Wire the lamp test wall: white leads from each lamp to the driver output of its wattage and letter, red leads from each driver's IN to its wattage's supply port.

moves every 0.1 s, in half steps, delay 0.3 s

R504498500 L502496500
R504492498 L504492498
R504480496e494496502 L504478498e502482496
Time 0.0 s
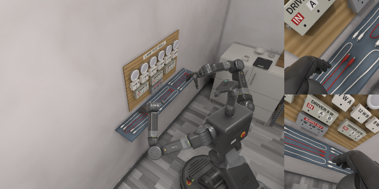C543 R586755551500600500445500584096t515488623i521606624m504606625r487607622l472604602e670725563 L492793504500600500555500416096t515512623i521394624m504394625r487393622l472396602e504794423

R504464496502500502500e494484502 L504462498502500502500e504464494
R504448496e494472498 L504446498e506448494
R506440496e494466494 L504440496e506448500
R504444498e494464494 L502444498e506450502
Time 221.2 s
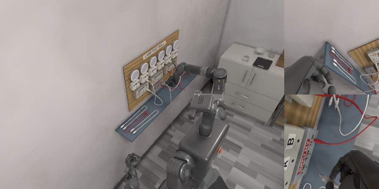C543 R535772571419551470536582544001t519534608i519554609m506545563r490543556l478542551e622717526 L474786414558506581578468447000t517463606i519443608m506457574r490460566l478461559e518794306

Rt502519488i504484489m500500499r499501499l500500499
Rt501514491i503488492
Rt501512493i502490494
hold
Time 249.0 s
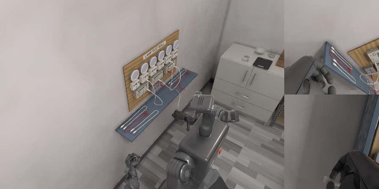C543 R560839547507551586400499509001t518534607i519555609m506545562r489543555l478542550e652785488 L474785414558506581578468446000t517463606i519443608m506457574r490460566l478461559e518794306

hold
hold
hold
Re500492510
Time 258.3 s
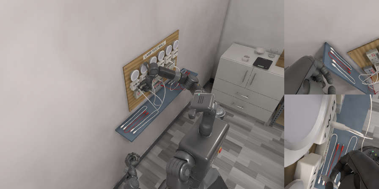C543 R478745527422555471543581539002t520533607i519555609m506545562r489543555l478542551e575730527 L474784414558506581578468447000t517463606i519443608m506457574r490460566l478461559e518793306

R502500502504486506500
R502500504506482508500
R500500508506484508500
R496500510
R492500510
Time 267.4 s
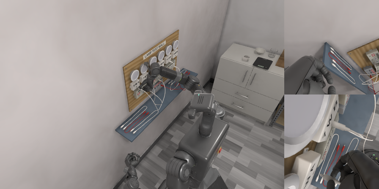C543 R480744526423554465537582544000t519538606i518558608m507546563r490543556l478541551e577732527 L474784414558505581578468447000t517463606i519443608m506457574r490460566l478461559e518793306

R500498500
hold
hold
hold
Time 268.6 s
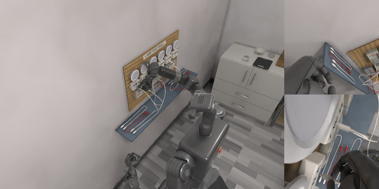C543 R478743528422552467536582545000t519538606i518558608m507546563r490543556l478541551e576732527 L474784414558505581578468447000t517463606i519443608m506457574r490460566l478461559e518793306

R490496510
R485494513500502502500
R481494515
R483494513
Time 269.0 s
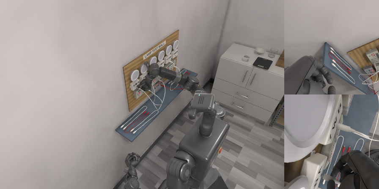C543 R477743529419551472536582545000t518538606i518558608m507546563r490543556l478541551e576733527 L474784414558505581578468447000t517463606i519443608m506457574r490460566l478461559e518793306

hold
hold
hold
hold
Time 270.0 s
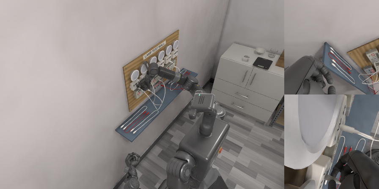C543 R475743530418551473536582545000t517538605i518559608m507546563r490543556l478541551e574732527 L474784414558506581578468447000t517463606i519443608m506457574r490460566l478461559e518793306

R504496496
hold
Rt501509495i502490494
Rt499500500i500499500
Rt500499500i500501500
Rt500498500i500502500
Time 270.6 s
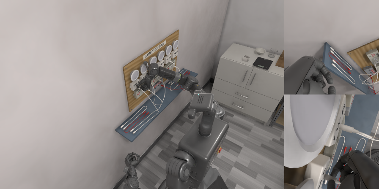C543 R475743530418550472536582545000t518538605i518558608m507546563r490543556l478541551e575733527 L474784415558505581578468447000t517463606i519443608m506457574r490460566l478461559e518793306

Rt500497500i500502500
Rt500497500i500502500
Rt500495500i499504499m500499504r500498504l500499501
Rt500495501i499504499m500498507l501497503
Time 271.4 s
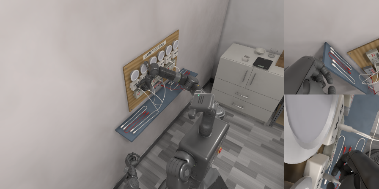C543 R476743529418550472535582545006t518533606i518563608m507545565r490542558l478541552e575733527 L474784414558505581578468447000t517463606i519443608m506457574r490460566l478461559e518793306

Rm500501501r500500502l500500502e474542491
Rr500500502e467552487
Rm500500501l500500502e467548485
Re467544483
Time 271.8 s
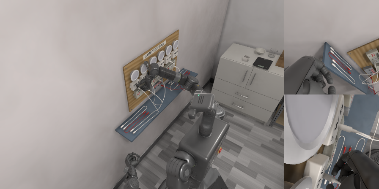C543 R476743530418550473535582545009t518530607i518564608m507543573r490541564l479539557e575734527 L474784414558505581578468447000t517463606i519443608m506457574r490460566l478461559e518793306

Re465540480
Re463542476
Re461540474
R512494501
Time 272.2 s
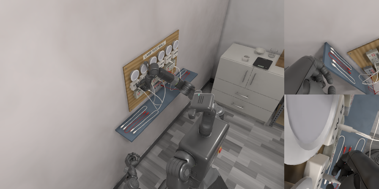C543 R476743529418550472535582545009t518530607i518564608m507543574r490541566l478539559e569743524 L474784414558505581578468447000t517463606i519443608m506457574r490460566l478461559e518793306

R532484503
R564480495e555494526
R593488474e592496538
R608500459506492510500e632500544
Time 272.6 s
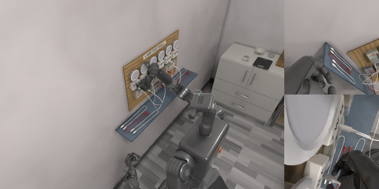C543 R476743529418550472536582545009t518530607i518564608m507543574r490541566l478539560e562750520 L474784414558505581578468447000t517463606i519443608m506457574r490460566l478461559e518793306

R602508454515478525500e651520533
R592518458522466537500e658546513
R584528464524462543500e655568489
R573538469524464541500
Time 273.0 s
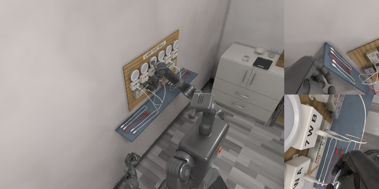C543 R489740527418550473535582545009t518530607i518564608m507543574r490541566l478539560e578750526 L474784414558505581578468447000t517463606i519443608m506457574r490460566l478461559e518793306

R563542477522468537500
R553542482521472533500
R547542484519474531500
R543540484517476527500
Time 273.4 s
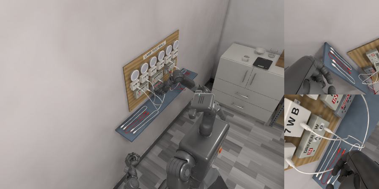C543 R508745518414532460500578563009t518530607i518564608m507543574r490541566l478539560e608761526 L474784414558506581578468447000t517463606i519443608m506457574r490460566l478461559e518793306

R541538486517476527500e594512446
R541542484517476529500
R545548482519472533500
R551556478520470535500
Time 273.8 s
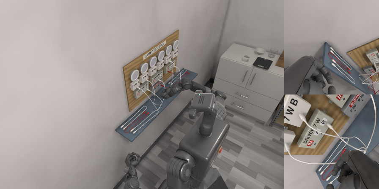C543 R518752514417520449473566570009t518530607i518564608m507543574r490541566l478539560e633765517 L474784414558506581578468447000t517463606i519443608m506457574r490460566l478461559e518793306

R553564474522470537500
R552576462521474533500
R545592442515482521500
R539602428508492508500
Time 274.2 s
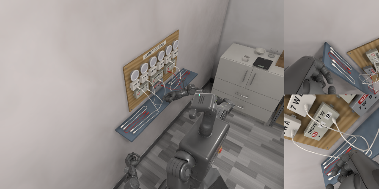C543 R527760510424510436448549570009t518530607i518564608m507543574r490541566l478539560e645777502 L474784414558506581578468447000t517463606i519443608m506457574r490460566l478461559e518793306

R527590431
R516566449
R505534474
R500514492
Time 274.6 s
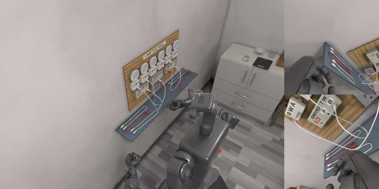C543 R537777500431505428433533567009t518530607i518564608m507543574r490541566l478539560e650792478 L474784414558506581578468447000t517463606i519443608m506457574r490460566l478461559e518793306

hold
hold
hold
hold
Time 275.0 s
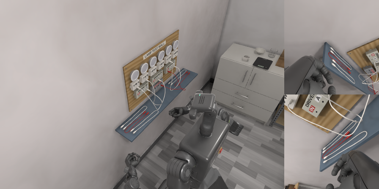C543 R539786493431506428433532567009t518530607i518564608m507543574r490541566l478539560e652794468 L474784414558505581578468447000t517463606i519443608m506457574r490460566l478461559e517793306

hold
R496500502
hold
hold
hold
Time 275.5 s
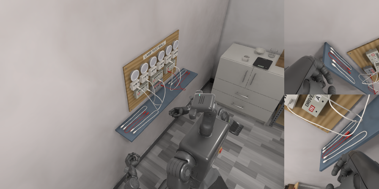C543 R540786493431506428433533567009t518530607i518564608m507543574r490541566l478539560e652794468 L474784414558506581578468447000t517463606i519443608m506457574r490460566l478461559e518793306

hold
B500497500
B500492500
B500486500
B500481500
B500476500
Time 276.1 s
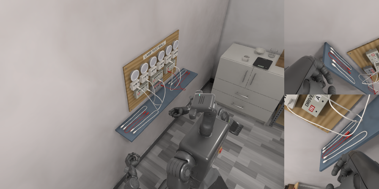C543 R539786493431506428433533567009t518530607i518564608m507543574r490541566l478539560e652794469 L474784414558505581578468447000t517463606i519443608m506457574r490460566l478461559e518793306

B500470500
B500465499
B500461499
B500456500
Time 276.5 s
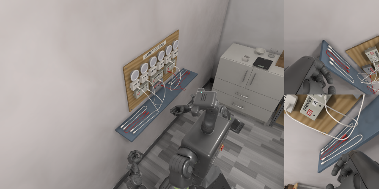C543 R543786498431506428433533567009t518530607i518564608m507543574r490541566l478539560e657794474 L478784419558505581578468447000t517463606i519443608m506457574r490460566l478461559e522793312

B500451500
B500447500
B500443499
B500440499
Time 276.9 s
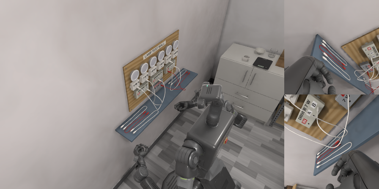C543 R554786511431506428433533567009t518530607i518564608m507543574r490541566l478539560e667794486 L489784432558505581578468446000t517463606i519443608m506457574r490460566l478461559e532793324

B500437499
B500435500
B500431500
B500429499
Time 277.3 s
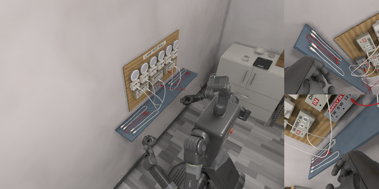C543 R569786529431506428433533567009t518530607i518564608m507543574r490541566l478539560e681794504 L503784450558505581578468446000t517463606i519443608m506457574r490460566l478461559e546793342

B500427499
B500427499
B500426500
B500425500
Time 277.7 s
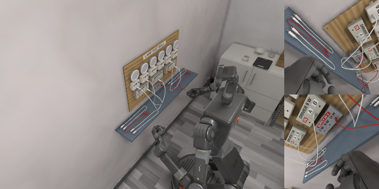C543 R586786550431506428433533567009t518530607i518564608m507543574r490541566l478539560e699794525 L521784472558505581578468446000t517463606i519443608m506457574r490460566l478461559e564793364

B500424499
B500425499
B500426499
R498498500 B500427500
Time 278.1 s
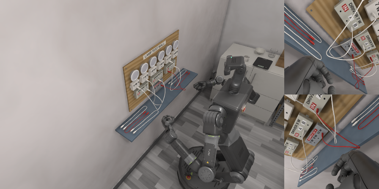C543 R606786574431506428433533567009t518530607i518564608m507543574r490541566l478539560e719794549 L540784496558505581578468446000t517463606i519443608m506457574r490460566l478461559e583793387

B500428499
B500431499
B500433499
B500436500
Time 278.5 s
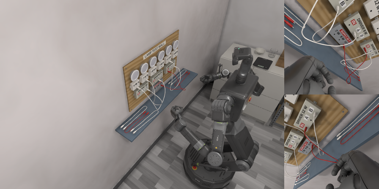C543 R623786595430506428434533567009t518530607i518564608m507543574r490541566l478539560e738794572 L558784517559506581578468446000t517463606i519443608m506457574r490460566l478461559e603793411

B501438500
B501442500
B500445499
B499449499
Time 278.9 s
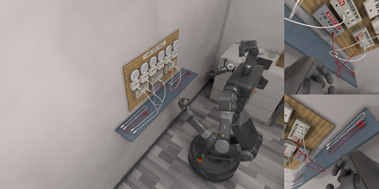C543 R644786620430506429434533567009t518530607i518564608m507543574r490541566l478539560e756794594 L578784541559506581578468446000t517463606i519443608m506457574r490460566l478461559e620793433

B500454499
B500458500
B500463500
B500468500
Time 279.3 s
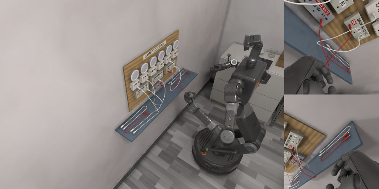C543 R659786638430506429434533567009t518530607i518564608m507543574r490541566l478539560e771794611 L593784560559506581578468446000t517463606i519443608m506457574r490460566l478461559e634793451

B500474500
B500479500
B500484500
B500489500
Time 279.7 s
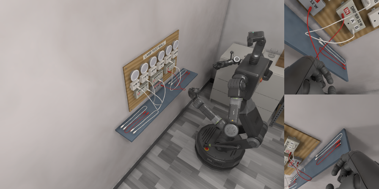C543 R669786649430506429434533567009t518530607i518564608m507543574r490541566l478539560e781794623 L603784572559506581578468446000t517463606i519443608m506457574r490460566l478461559e644793463

hold
hold
hold
hold
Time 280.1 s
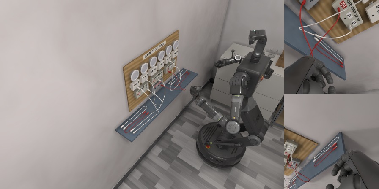C543 R673786655430506429434533567009t518530607i518564608m507543574r490541566l478539560e785794629 L607784577559506581578468446000t517463606i519443608m506457574r490460566l478461559e649793468

hold
hold
L501504530494502508500t500505500i499495500
L501510562485506515500t501508502i499493500
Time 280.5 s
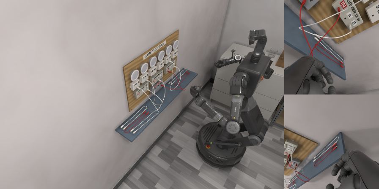C543 R673786655430506429434533568009t518530607i518564608m507543574r490541566l478539560e786794629 L607784577559505581577468446000t517463606i519443608m506457574r490460566l478461559e649793468

L503516604475510525500t501507501e390502549
L504520630469512533500t500503500e372516588
L506522644464512536500e376528629
L506524644462512536500e395530656
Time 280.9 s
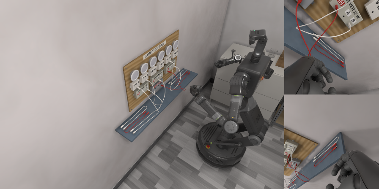C543 R673786655430506429434533568009t518530607i518564608m507543574r490541566l478539560e786794629 L608785582560511579578469445004t517467606i518439608m506457574r490460566l478461559e644793470

L506522646462512538500e414522676
L507522650462514540500
L509522655462514540500
L507524654462514538500
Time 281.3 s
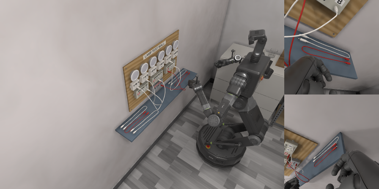C543 R673786655430506429434533568009t518530607i518564608m507543574r490541566l478539560e786794629 L609791607561540568579474445009t517470607i518436608m506457574r490460566l478461559e621797491

L505530652462514540500
L502538646462514540500
L499538618468512535500
L496534588477508525500
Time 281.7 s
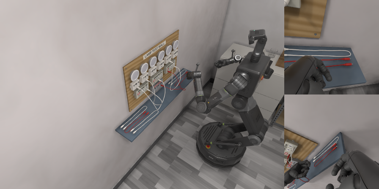C543 R673786655430506429434533568009t518530607i518564608m507543574r490541566l478539560e786794628 L610796635553569549579481442009t517470607i518436608m506457574r490460566l478461559e609796527

L494524548485504515500
hold
hold
hold
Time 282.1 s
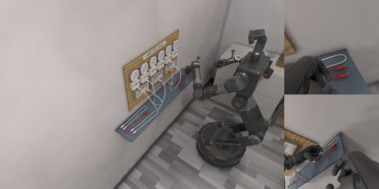C543 R673786655430506429434533567009t518530607i518564608m507543574r490541566l478539560e786794628 L609804658538588528578485439009t517470607i518436608m506457574r490460566l478461559e608787555

hold
hold
hold
L502498498
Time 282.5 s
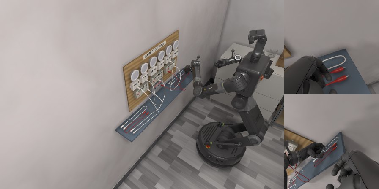C543 R673786655430506429434533567009t518530607i518564608m507543574r490541566l478539560e786794628 L608806660536590525578486439009t517470607i518436608m506457574r490460566l478461559e608786558

hold
hold
hold
L502504504t500502500i499498500
L506510508t500508501i499492500
